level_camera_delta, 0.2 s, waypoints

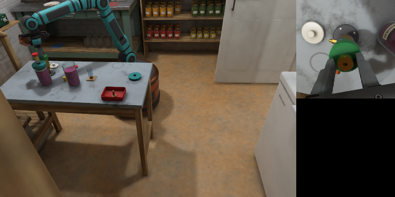R -806 703 1461, 0 100 1, 36 0 -93, 35. Base. Camera 1674, -4 62 78, 100 6 0

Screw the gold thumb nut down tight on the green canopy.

R500500500499436500500 B500500500
